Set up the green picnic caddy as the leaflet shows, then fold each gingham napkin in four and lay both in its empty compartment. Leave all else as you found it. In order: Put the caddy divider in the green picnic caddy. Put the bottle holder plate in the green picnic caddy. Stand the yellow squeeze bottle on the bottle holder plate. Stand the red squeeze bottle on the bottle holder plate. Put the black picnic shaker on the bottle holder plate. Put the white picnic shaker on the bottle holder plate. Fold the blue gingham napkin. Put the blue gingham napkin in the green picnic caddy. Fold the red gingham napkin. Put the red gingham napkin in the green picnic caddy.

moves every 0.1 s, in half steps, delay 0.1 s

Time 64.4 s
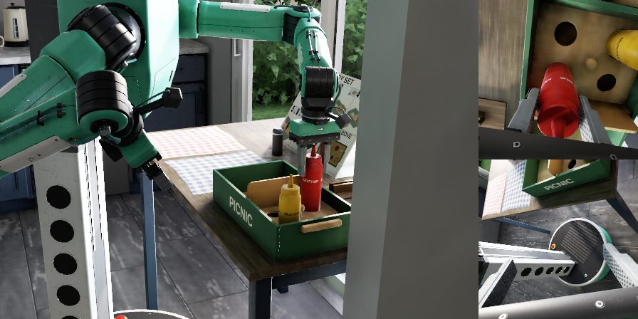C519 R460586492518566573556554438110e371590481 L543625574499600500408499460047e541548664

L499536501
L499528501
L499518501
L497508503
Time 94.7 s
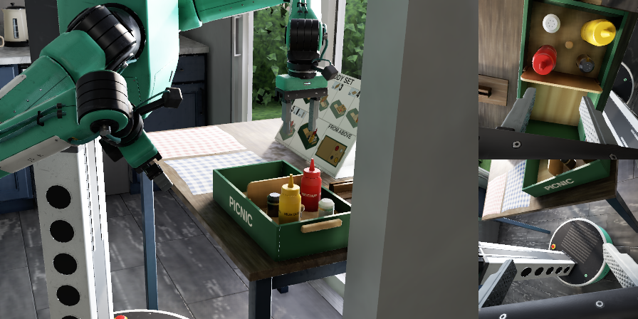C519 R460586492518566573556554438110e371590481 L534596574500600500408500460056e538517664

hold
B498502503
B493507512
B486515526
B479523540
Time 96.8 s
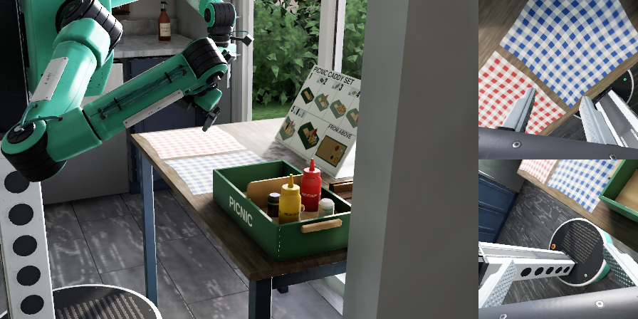C519 R468587576474566571581554479110e400590518 L485596684500600500446500416056e438517762

hold
hold
hold
hold
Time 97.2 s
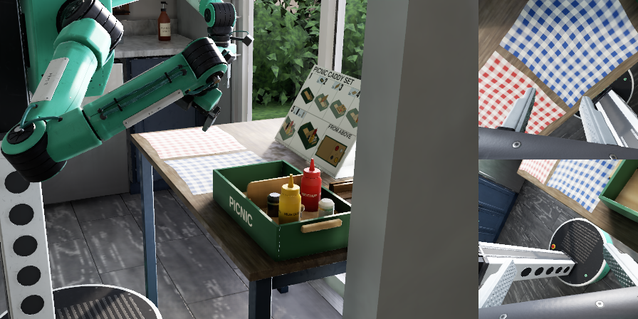C519 R468586576474566571581554479110e400590518 L484596685500600500446500416056e438517762

hold
hold
L493510510500510500489
L489524520500520500500
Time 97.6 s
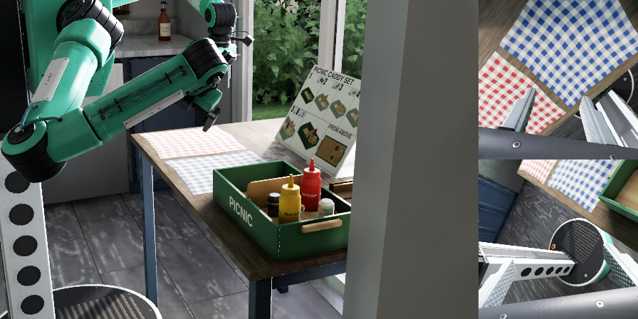C519 R468586576474566571581554479110e400590518 L485596685500600500445500416056e438517762

L487538532500526500500
L486544536500532500500
L484548537500534500500
L484548537499536499500e488526527
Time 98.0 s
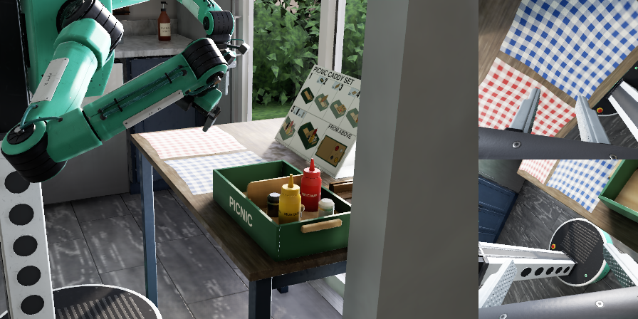C519 R468586576474566571581554479110e400590518 L482604691500600500429500430045e436524768

L484546537499536499500
L483546536500534500500
L484544535500532500500
L487538532500528500500
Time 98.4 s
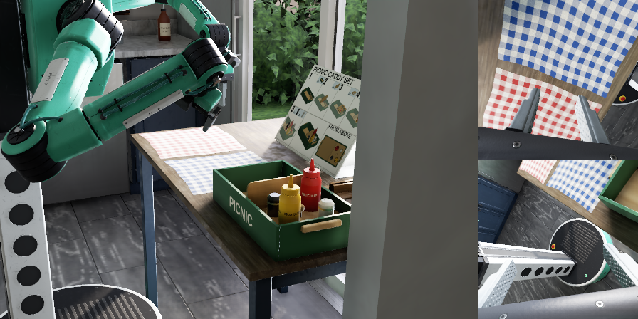C519 R468586576474566571581554479110e400590518 L480615699500600500413500450045e433529774

L489528523500522500500
L492518514500514500500
L495508509500508500500
hold
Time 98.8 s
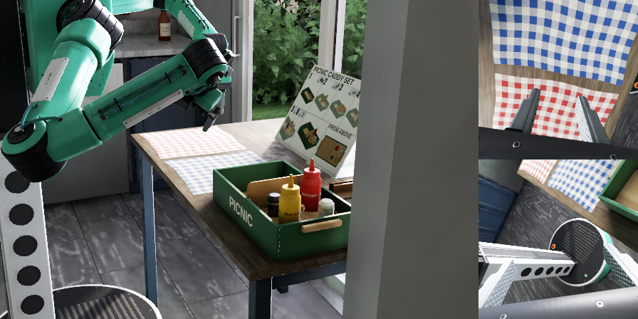C519 R468586576474566571581554479110e400590518 L478621703500600500407500463045e432532777

L497498500
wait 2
R497498503
R500500506
R502504510501498499500
